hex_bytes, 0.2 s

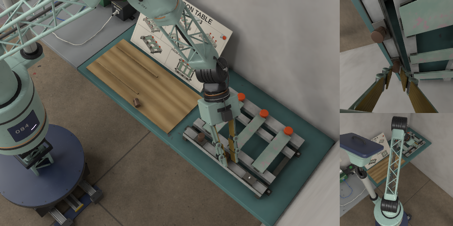R 275 1257 563, 26 77 -59, 91 1 42, 30. Base. Camera 1349, 4 86 51, 100 -5 0

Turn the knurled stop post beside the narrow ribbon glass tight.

8D2803748800800800D60800800800
